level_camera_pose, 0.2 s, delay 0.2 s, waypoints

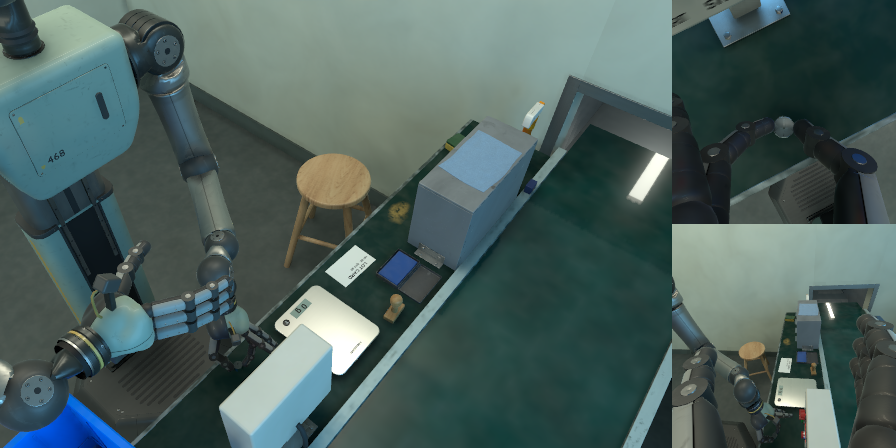R -198 641 462, 53 15 84, 85 -1 -53, 126, tips 0 -75 145, 23 74 147, 0 74 147, -23 74 147. L -194 1186 607, 15 90 -41, -94 0 -34, 17, tips 0 18 145, 23 -94 137, 0 -17 147, -23 -91 138. Camera 1253, 2 76 65, 100 -3 0
R450660365553515584585499447126t500500500i500500500m500500500r500500500 L451796402515590459406500466017t500500500i500500500m500500500r500500500

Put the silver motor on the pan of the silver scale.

R450660366553515583585499447126 L454796404515591460406500466002t500496498i500498499m500506499r500501501
